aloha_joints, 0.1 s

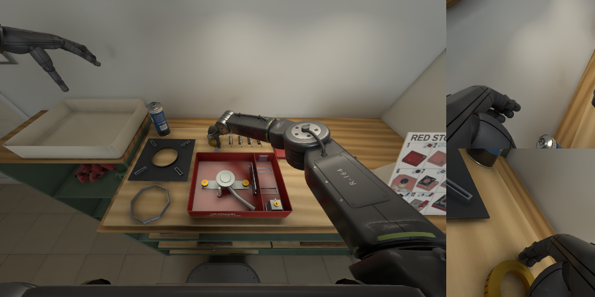R joints 82 3 -109 49 79 -36 28, 665 44 30, 0 0 -100, 87 50 0, 81, tips 13 -9 103, 20 87 105, 5 87 105, -8 34 55, -18 33 49. L joints 143 76 -117 94 117 -60 -15, 523 362 407, 26 -16 -95, -81 50 -31, 81, tips 13 10 103, 18 -89 104, 3 -90 105, -11 -90 102, -24 -88 86. Torso joints 743. Base. Head 0 48. Camera 133 2 561, 67 0 -74, 0 -100 0
[2.496, 1.323, -2.049, 1.634, 2.051, -1.048, -0.265, 1.00, 0.013, 0.010, 0.103, 0.018, -0.089, 0.104, 0.003, -0.090, 0.105, -0.011, -0.090, 0.102, -0.024, -0.088, 0.086, 1.437, 0.047, -1.901, 0.859, 1.387, -0.622, 0.485, 1.00, 0.013, -0.009, 0.103, 0.020, 0.087, 0.105, 0.005, 0.087, 0.105, -0.008, 0.034, 0.055, -0.018, 0.033, 0.049, 0.743, 0.000, 0.000, 0.000, -0.001, 0.836]

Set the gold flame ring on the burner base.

[2.496, 1.323, -2.049, 1.634, 2.050, -1.048, -0.265, 1.00, 0.013, 0.010, 0.103, 0.018, -0.089, 0.104, 0.003, -0.090, 0.105, -0.011, -0.090, 0.102, -0.024, -0.088, 0.086, 1.437, 0.047, -1.900, 0.859, 1.388, -0.623, 0.483, 0.85, 0.013, 0.000, 0.104, 0.020, 0.080, 0.106, 0.005, 0.083, 0.105, -0.008, 0.034, 0.055, -0.017, 0.032, 0.050, 0.743, 0.000, 0.000, 0.000, -0.001, 0.836]
